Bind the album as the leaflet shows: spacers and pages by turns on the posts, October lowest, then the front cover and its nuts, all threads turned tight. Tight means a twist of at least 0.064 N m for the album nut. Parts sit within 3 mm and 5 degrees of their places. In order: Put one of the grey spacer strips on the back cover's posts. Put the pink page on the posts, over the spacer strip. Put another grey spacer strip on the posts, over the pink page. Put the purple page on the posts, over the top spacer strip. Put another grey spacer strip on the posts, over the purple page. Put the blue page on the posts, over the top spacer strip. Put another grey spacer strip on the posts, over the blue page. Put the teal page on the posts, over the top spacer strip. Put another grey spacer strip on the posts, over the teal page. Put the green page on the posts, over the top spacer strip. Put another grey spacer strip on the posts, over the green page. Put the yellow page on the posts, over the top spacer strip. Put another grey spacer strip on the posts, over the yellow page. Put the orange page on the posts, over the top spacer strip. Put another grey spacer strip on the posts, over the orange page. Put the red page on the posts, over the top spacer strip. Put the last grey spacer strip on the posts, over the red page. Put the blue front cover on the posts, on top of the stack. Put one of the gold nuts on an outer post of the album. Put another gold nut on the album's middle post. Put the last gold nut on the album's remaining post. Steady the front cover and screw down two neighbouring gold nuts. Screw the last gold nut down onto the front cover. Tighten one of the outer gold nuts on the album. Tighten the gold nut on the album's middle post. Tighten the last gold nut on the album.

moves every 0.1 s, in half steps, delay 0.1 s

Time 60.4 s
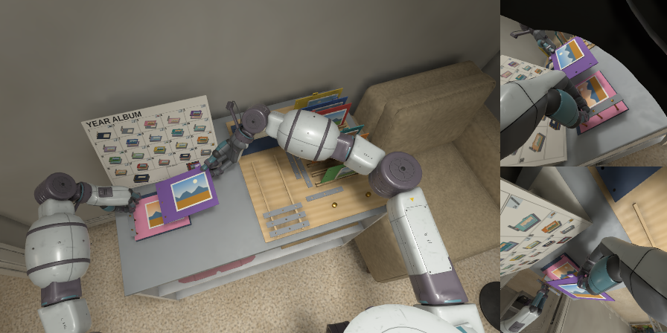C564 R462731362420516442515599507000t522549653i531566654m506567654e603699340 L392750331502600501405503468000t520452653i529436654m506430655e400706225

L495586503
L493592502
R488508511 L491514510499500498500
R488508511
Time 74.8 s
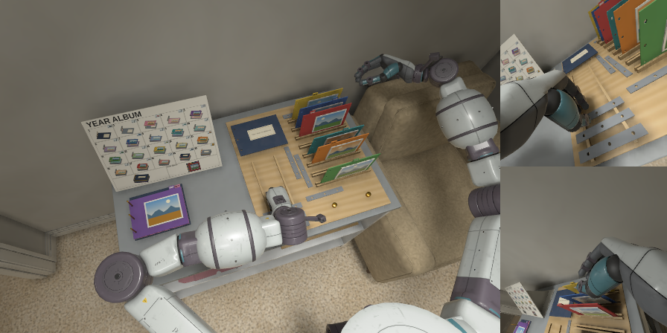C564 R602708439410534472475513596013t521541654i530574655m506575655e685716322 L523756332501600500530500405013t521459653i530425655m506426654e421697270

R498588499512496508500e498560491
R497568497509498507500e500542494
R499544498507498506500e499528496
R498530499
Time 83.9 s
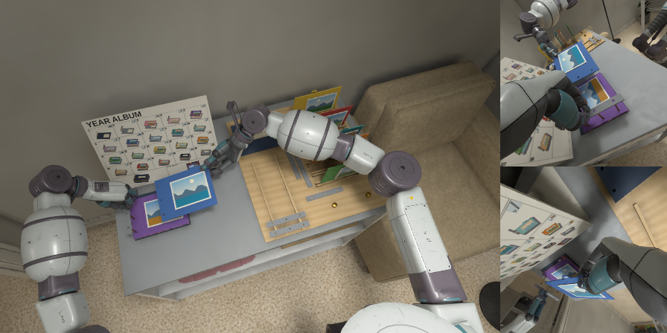C564 R461732363419517444516599506000t522549653i531565654m506568654e604700340 L391745332502600499405501470000t522453652i530435654m506431654e401703228

R501500498
hold
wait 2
L500506500501500498500
L500510500501498496500
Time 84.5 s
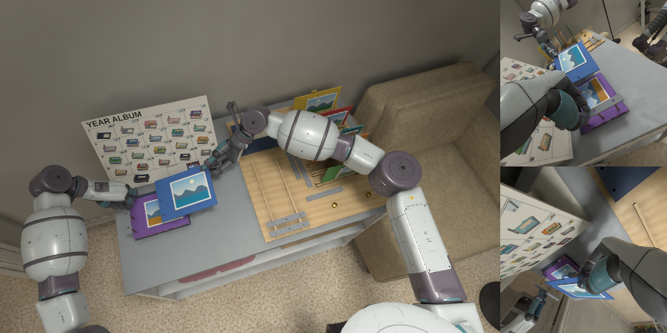C564 R461732363419517444516599506000t522549653i531565654m506568654e604700340 L391745332502600499405501470000t522453652i530435654m506431654e401703228

L499512502501498496500
L499510502501500496500
L502508501501500496500
L502506501
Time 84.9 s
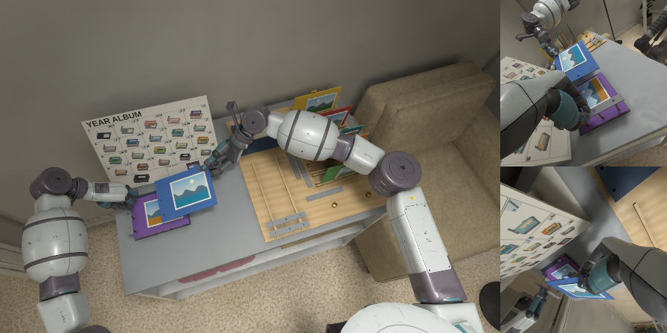C564 R461732363419517444516599506000t522549653i531565654m506568654e604700340 L391747333505600500405505469000t522453652i530435654m506431654e401704228

L501506498
hold
L500504500
Rt505525490i498484493m501492496
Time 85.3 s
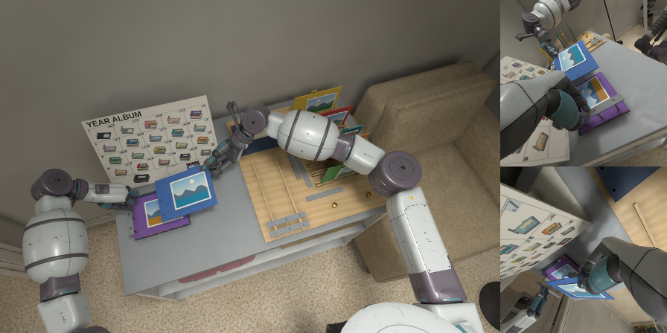C564 R461732363419517444516599506000t522549653i531565654m506568654e604700340 L391748333505600500405505469000t522453652i530435654m506431654e401705227

L500502500
hold
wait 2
L500502500
L500504500
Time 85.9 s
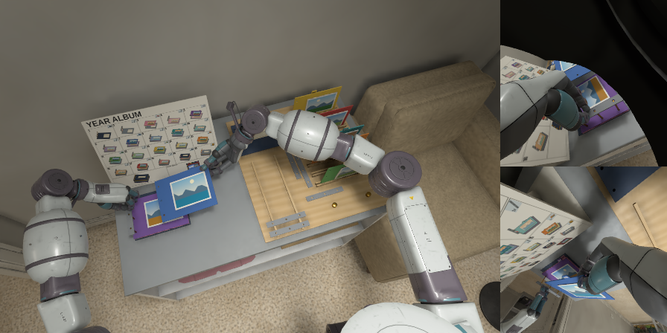C564 R461732363419517444516599506000t522549653i531566654m507568654e604700340 L391749333505600500405505469000t522453652i530435654m506431654e401705227

L500508500
L500510500
L500510500
L500510500
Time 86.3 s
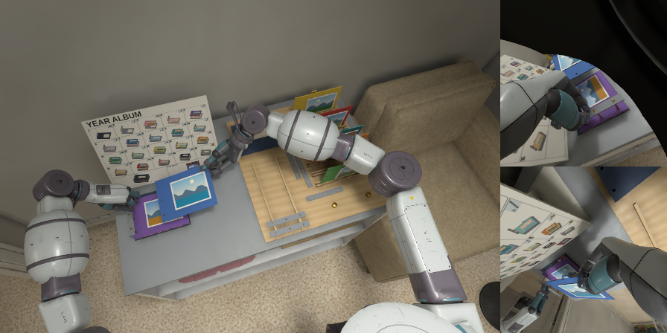C564 R461732363419517444516599506000t522549653i531566654m507568654e604700340 L391750333505600500405505469000t522453652i530435654m506431654e401705227

hold
hold
hold
L500514500
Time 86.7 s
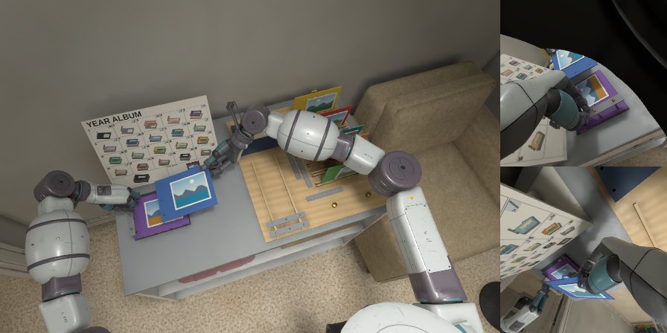C564 R461732363419517444516599506000t522549653i531566654m507568654e604700340 L391751333505600500405505469000t522453652i530435654m506431654e401706227

L498528499
R500500500 L498536501
L498532501
L500526500499500502500
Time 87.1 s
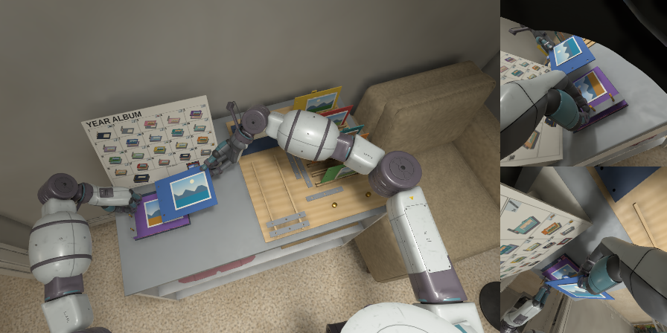C564 R461732363419517444516599506000t522549653i531566654m507568654e604700340 L391757333505600500405505469000t522453652i530435654m506431654e401708227

L500516500
L500508500
hold
hold
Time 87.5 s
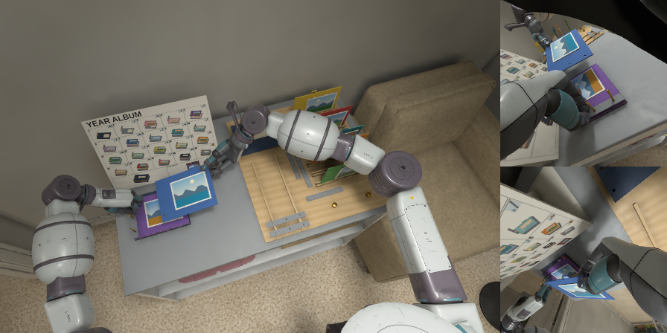C564 R462732363419517444516599506000t522549653i531566654m507568654e604700340 L391760333505600500405504469000t522453652i530435654m506430654e401709227

hold
Lt501493498i499503498m500502498
Lt500498499i499498499m500499499
Lt500504501i500492501m500496500
Lt500506501i500491501m500496500
